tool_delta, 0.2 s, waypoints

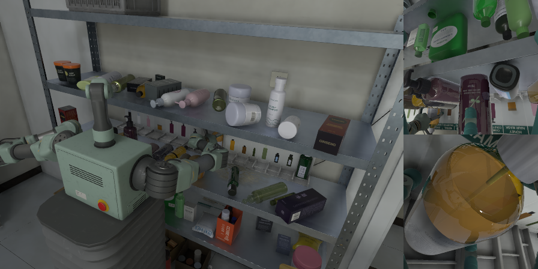R 151 708 1361, 63 34 70, 77 -12 -63, 118, tips 0 -67 147, 58 34 146, -58 34 146. L -521 740 1173, 43 85 30, -85 27 45, 142, tips 0 82 147, 71 -41 147, -71 -41 147. Base. Camera 1766, 2 44 90, 100 -5 0

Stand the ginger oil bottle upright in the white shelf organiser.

R499501494500500500501t500500500i500500500m500500500 L500500500 B500500500
